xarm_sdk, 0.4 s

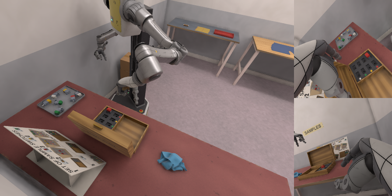R 245 -55 163, -13 92 -37, 87 28 41, 21, tips 14 25 134, 16 76 136, 7 47 80, -11 44 71. L 348 675 357, 8 5 -100, -52 86 0, 73, tips 9 10 133, 17 -111 135, 6 -47 80, -11 -43 71. Base. Camera 552 1110 847, -43 -56 -71, -85 52 10
right.set_servo_cartesian([245.2, -55.1, 162.8, 132.5, -56.7, 150.4])
right.set_gripper_position(170)
right.move_thumb(14.3, 24.9, 134.2)
right.move_index(16.5, 76.3, 135.8)
right.move_middle(7.0, 47.4, 79.8)
right.move_ring(-10.6, 43.5, 71.1)
left.set_servo_cartesian([347.5, 675.3, 357.5, 179.9, 5.6, -148.9])
left.set_gripper_position(595)
left.move_thumb(8.7, 10.2, 133.0)
left.move_index(16.6, -110.6, 134.8)
left.move_middle(6.4, -46.7, 80.5)
left.move_ring(-11.0, -43.2, 71.4)
base.move(0.0, 0.0, 0.0)

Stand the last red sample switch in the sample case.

right.set_servo_cartesian([245.2, -54.8, 162.8, 132.5, -56.7, 150.4])
right.move_thumb(14.2, 24.9, 134.2)
right.move_index(16.4, 76.3, 135.7)
right.move_middle(6.9, 47.3, 79.0)
right.move_ring(-10.6, 43.6, 70.4)
left.set_servo_cartesian([378.0, 602.9, 325.0, 180.0, 4.9, -143.2])
left.set_gripper_position(463)
left.move_thumb(10.9, -2.2, 133.3)
left.move_index(16.6, -99.8, 135.1)
left.move_middle(6.3, -46.7, 80.4)
left.move_ring(-11.2, -43.8, 71.1)
